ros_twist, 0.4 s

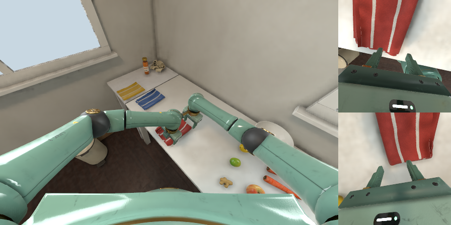R 514 -132 66, 2 2 -100, 75 66 3, 64. L 409 -7 64, 3 4 -100, -75 -66 -5, 64. Base. Head 0 52. Camera 119 0 682, 62 0 -79, 0 -100 0

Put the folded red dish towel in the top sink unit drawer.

right_twist: {linear: {x: 0.006, y: 0.006, z: -0.086}, angular: {x: 0.03, y: -0.03, z: -0.01}}
right_gripper: {position: 0.064}
left_twist: {linear: {x: 0.006, y: 0.008, z: -0.083}, angular: {x: 0.03, y: -0.03, z: 0.00}}
left_gripper: {position: 0.064}
cmd_vel: {linear: {x: 0.000, y: 0.000}, angular: {z: 0.000}}
head: {pan: 0.00, tilt: 0.00}
